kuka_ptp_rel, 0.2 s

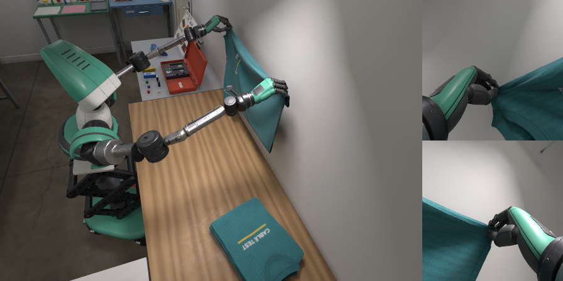R joints -52 147 74 46 21 -11 83, 827 -308 551, 92 0 -38, 38 0 92, 0, tips 17 47 121, 25 58 126, 3 55 125, -12 50 122, -28 52 109. L joints 113 32 -69 47 27 -19 45, 826 290 554, 93 2 -38, -38 1 -93, 0, tips 20 -49 121, 25 -59 127, 4 -49 123, -12 -49 122, -28 -51 109. Torso joints 204. Base. Camera 305 -955 1100, 23 63 -74, 95 -30 4

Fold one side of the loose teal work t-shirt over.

R: PTP_REL {A1 -0.06, A2 0.17, A3 -0.07, A4 -0.32, A5 0.07, A6 0.16, A7 0.01}
L: PTP_REL {A1 0.04, A2 -0.17, A3 -0.07, A4 -0.30, A5 0.09, A6 0.12, A7 -0.09}
